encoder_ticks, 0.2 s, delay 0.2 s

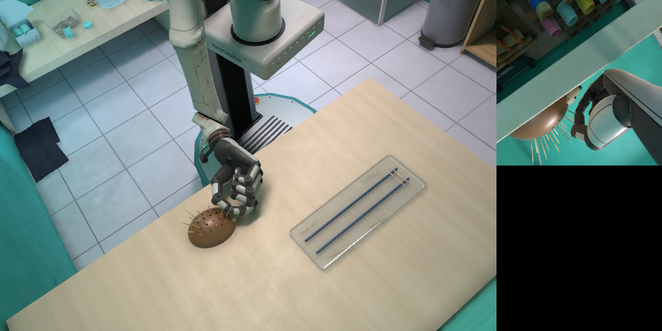R joints 71 51 128 102 104 39, 409 -500 71, 49 -86 16, 85 43 -30, 0, tips 25 59 155, 27 74 157, 9 62 99, -14 58 88, -31 57 79. Torso joints 520. Base. Camera 821 -728 954, -44 34 -83, 73 68 -11
2856,2625,3501,3206,3226,2490,0,25,59,155,27,74,157,9,62,99,-14,58,88,-31,57,79,520,0,0,2048

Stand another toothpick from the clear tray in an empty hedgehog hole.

2861,2638,3491,3200,3229,2487,1,25,64,152,28,71,155,9,62,99,-15,58,88,-30,57,79,520,0,0,2048
